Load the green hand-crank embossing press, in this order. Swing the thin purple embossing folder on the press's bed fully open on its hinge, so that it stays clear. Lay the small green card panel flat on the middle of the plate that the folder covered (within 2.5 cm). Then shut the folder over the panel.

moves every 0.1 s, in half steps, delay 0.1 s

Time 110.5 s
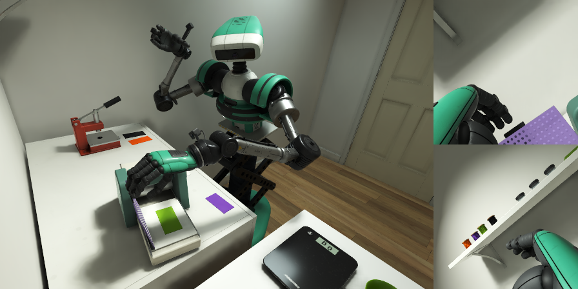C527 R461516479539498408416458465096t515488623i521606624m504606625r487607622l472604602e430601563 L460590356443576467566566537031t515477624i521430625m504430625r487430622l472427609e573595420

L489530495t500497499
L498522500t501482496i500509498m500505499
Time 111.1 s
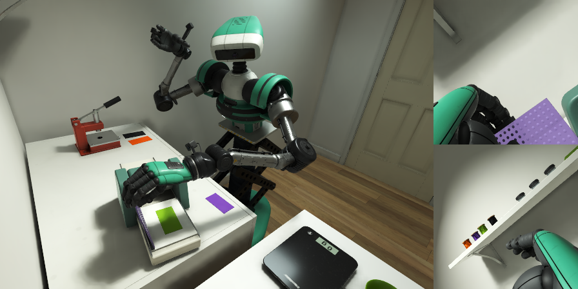C527 R461516479539498408416458465096t515488623i521606624m504606625r487607622l472604602e430601563 L460595356441573466563569536020t515470623i521436625m504434625r487434622l472433609e577597421

L562500534r500497500
L570506539502500498500
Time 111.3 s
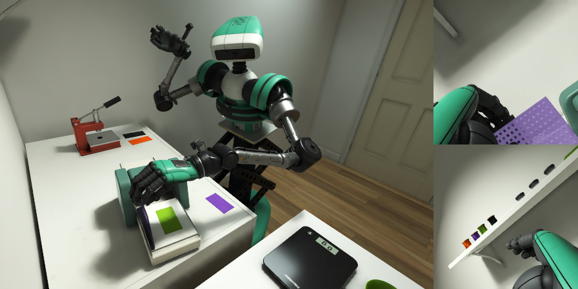C527 R461516479539498408416458465096t515488623i521606624m504606625r487607622l472604602e430601563 L465595359441573466563569536025t515473624i521433625m504433626r487433622l472431609e584595422

L568522538502500496500
L560536535
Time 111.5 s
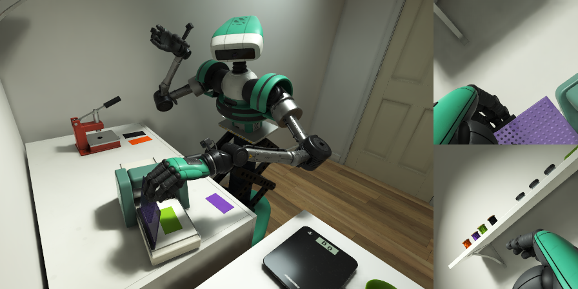C527 R461516479539498408416458465096t515488623i521606624m504606625r487607622l472604602e431601563 L473596363441573466563568537026t515474624i521432625m504433626r487432622l472431609e593592424

L545546528502500496500
L534550522
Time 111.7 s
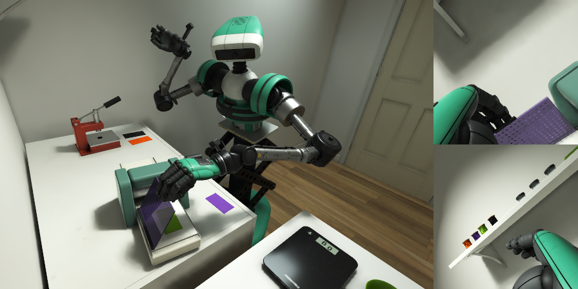C527 R461516479539498408416458465096t515488623i521606624m504606625r487607622l472604602e431601563 L479600366442574466564567537026t515474624i521432625m504433626r487432622l472431609e599590427

L526546515
L521542513502502498500
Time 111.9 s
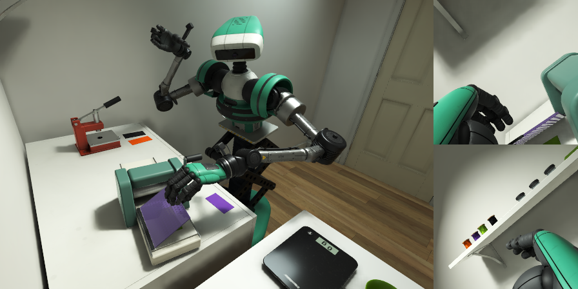C527 R461516479539498408416458465096t515488623i521606624m504606625r487607622l472604602e430601564 L482605368443575466565567537026t515474624i521432625m504433626r487432622l472431609e602591429

L515532510
L511526507
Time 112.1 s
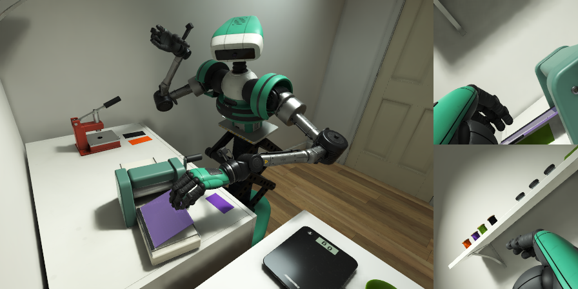C527 R461516479539498408416458465096t515488623i521606624m504606625r487607622l472604602e430601563 L483609369443575467565566537026t515474624i521432625m504433626r487432622l472431609e603591429

L509522507
L509518505
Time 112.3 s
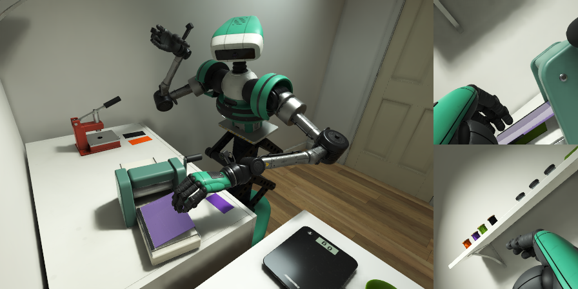C527 R461516479539498408416458465096t515488623i521606624m504606625r487607622l472604602e430601563 L485611369443575467565566537026t515474624i521432625m504433626r487432622l472431609e604592430

L507512505
L506510503
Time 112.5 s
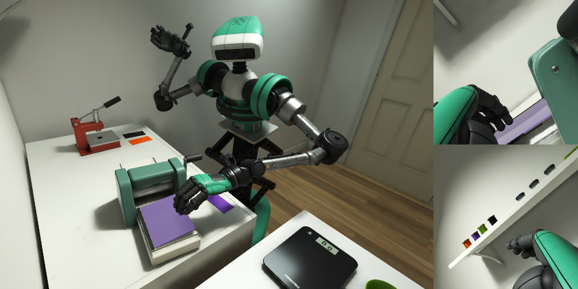C527 R461516479539498408416458465096t515488623i521606624m504606625r487607622l472604602e430601563 L485613370443575467565566537025t515473624i521432625m504433626r487432622l472431609e605592431

L505510505
L506510503t500504501
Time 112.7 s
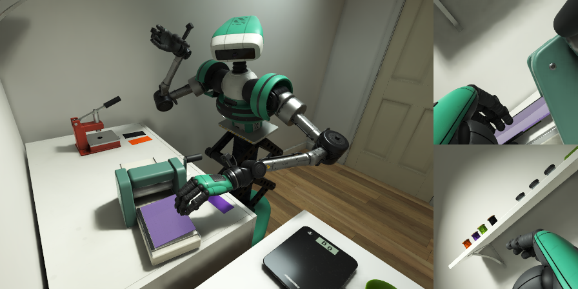C527 R461516479539498408416458465096t515488623i521606624m504606625r487607622l472604602e431601563 L486614370443575467565566537022t515470623i521432625m504433626r487432622l472431609e605593432

L504508502t500506501
L502500500t500501500
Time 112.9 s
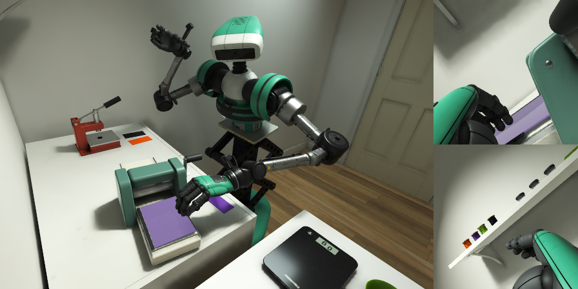C527 R461516479539498408416458465096t515488623i521606624m504606625r487607622l472604602e430601563 L486615371443575467565566537026t515473624i521432625m504433626r487432622l472431609e606593432

hold
hold
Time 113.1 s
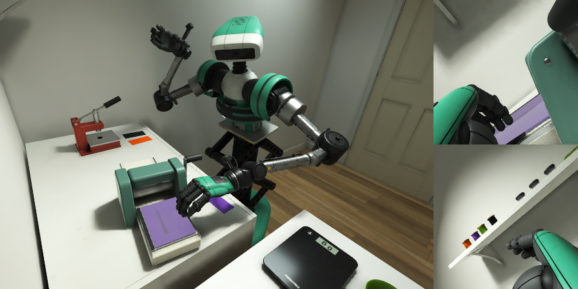C527 R461516479539498408416458465096t515488623i521606624m504606625r487607622l472604602e431601563 L487615371443575467565566537026t515474624i521432625m504433626r487432622l472431609e606593432

L513494508t500503500i500497500m500496499r500497500l500496500
L530486518500498502500t500509500i500491500m500491499r500491500l500491500
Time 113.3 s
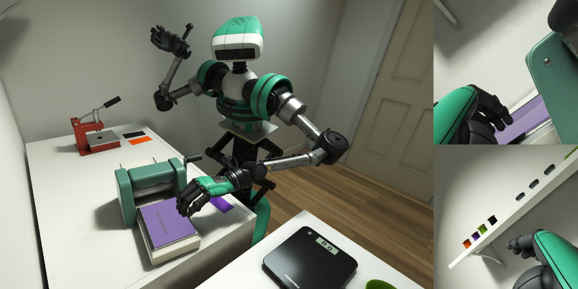C527 R461516479539498408416458465096t515488623i521606624m504606625r487607622l472604602e430601563 L487614371443575467565566537027t515474624i521432625m504432626r487432622l472430609e606593432

L547470530497500506500t500514500i500486500m500486500r500488500l501489500
L558454535495500507500t500517500i500483500m500483500r500486500l500483500
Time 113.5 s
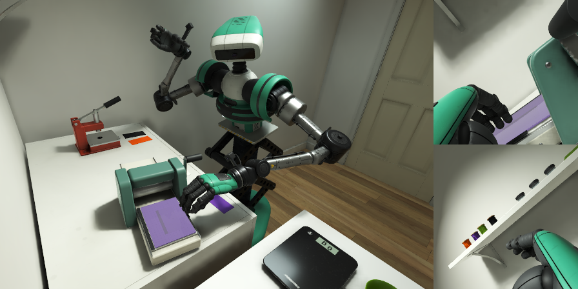C527 R461516479539498408416458465096t515488623i521606624m504606625r487607622l472604602e430601563 L492612374442574466564567537042t515481624i521425626m504425625r487425622l472423610e611593436

L554440535495500507500t500518500i500483500m500482500r500484500l501486499
L543440527497500508500t500519500i500482500m500482500r500481500l500483495
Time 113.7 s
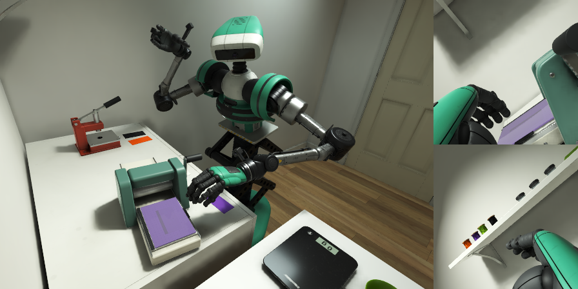C527 R461516479540498408416458465096t515488623i521606624m504606625r487607622l472604602e431601563 L498606377440572464562570536063t515492624i521414626m504414625r487416622l472411609e617592441

L526450517t500518499i500483499m500482500r500481500l500487494
L515468508500500504500t500514498i500487498m500486500r500484499l500490495
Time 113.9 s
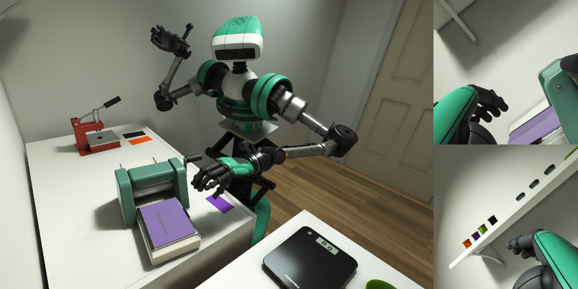C527 R461516479539498408416458465096t515488623i521606624m504606625r487607622l472604602e431601563 L501601379438570464561571535087t515504624i521402626m504402626r487403622l473404607e620590444

L506484503500500502500i500493499m500491500l500493496
L502494500i500497499l499494497
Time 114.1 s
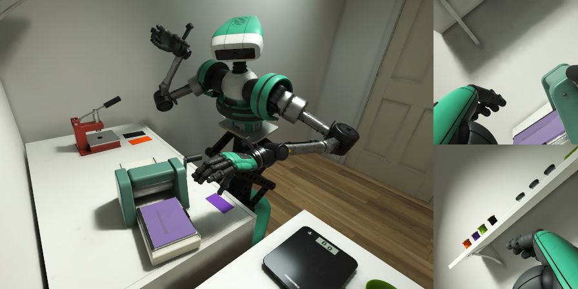C527 R461516479539498408416458465096t515488623i521606624m504606625r487607622l472604602e431601563 L502599380438570464560572535096t515510623i521396624m504395625r487395622l473402605e620590444

Ll499494497
hold
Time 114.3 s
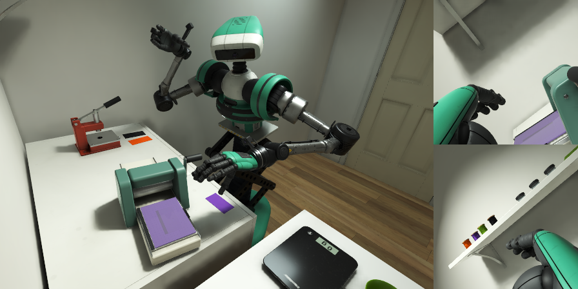C527 R461516479539498408416458465096t515488623i521606624m504606625r487607622l472604602e431601563 L502599380438569464560572535096t515512623i521395624m504394626r487394621l472398603e620589444

Li500499500
hold
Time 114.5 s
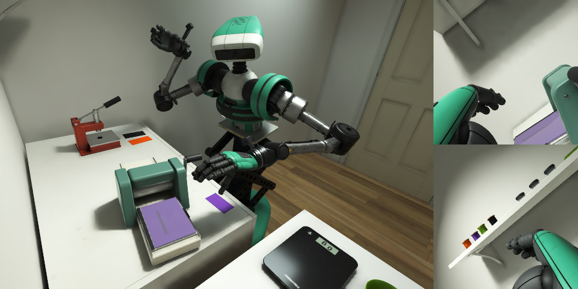C527 R461516479539498408416458465096t515488623i521606624m504606625r487607622l472604602e430601563 L502599380438570464560572535096t515512623i521394624m504394626r487394621l472396602e620589444

hold
hold
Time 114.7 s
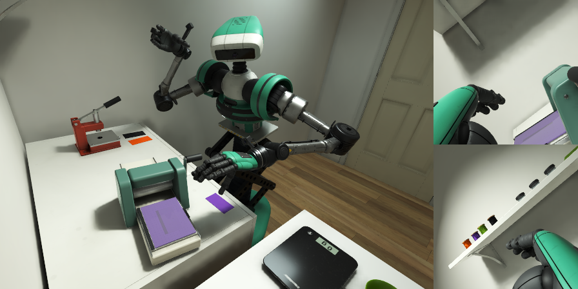C527 R461516479539498408416458465096t515488623i521606624m504606625r487607622l472604602e430601563 L502599380438570464560572535096t515512623i521394624m504394626r487394621l472396602e620589444

hold
hold
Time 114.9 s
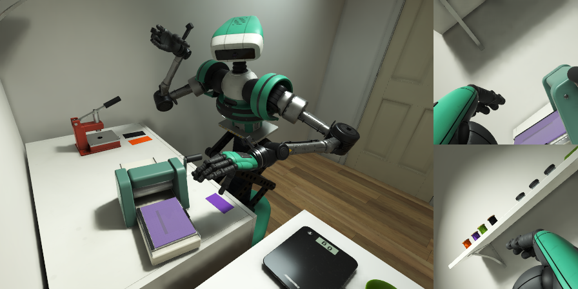C527 R461516479539498408416458465096t515488623i521606624m504606625r487607622l472604602e430601563 L502599380438570464560572535096t515512623i521394624m504394626r487394621l472396602e620589444

hold
hold
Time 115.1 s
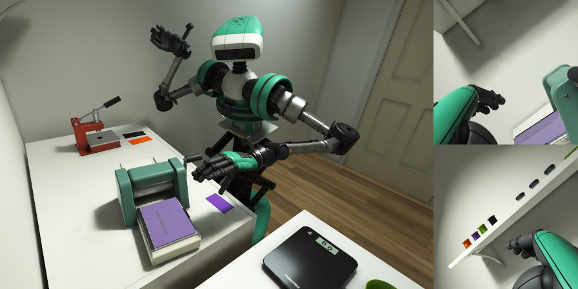C527 R461516479539498408416458465096t515488623i521606624m504606625r487607622l472604602e431601563 L502599380438570464560572535096t515512623i521394624m504394626r487394621l472396602e620589444

hold
hold
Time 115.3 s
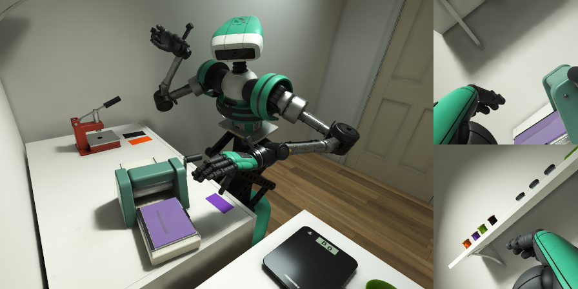C527 R461516479539498408416458465096t515488623i521606624m504606625r487607622l472604602e431601563 L502599380438570464560572535096t515512623i521394624m504394626r487394621l472396602e620589444

done
